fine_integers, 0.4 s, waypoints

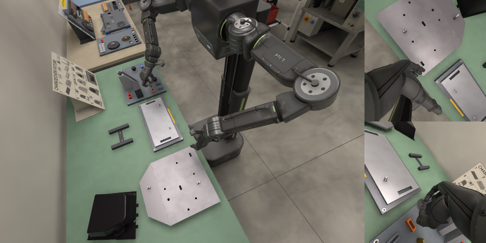R 432 -141 986, 0 0 -100, 93 36 0, 11, tips 14 22 91, 16 54 92, 5 38 53, -8 36 47, -19 35 43. L 352 331 1021, 23 -84 -49, -17 -53 83, 81, tips 13 11 103, 17 -89 104, 3 -90 105, -11 -90 102, -24 -88 86. Base. Camera 469 699 1701, -13 -56 -82, -92 38 -11
43196,-14111,98573,17741,25894,-38,1113,1428,2214,9131,1553,5396,9201,537,3779,5302,-834,3645,4677,-1856,3474,4260,35153,33088,102141,20958,-373,3494,8060,1275,1059,10321,1739,-8897,10426,345,-8978,10515,-1057,-8968,10221,-2366,-8788,8574,0,0,0

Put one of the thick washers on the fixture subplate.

42722,-2037,97573,17583,26020,3,0,1522,3174,8690,1656,4465,8675,538,3781,5294,-840,3659,4650,-1833,3483,4322,35205,33072,102136,21094,-353,3407,8060,1264,1035,10330,1734,-8908,10449,384,-8923,10492,-1013,-8910,10256,-2366,-8787,8575,-38,-31,1
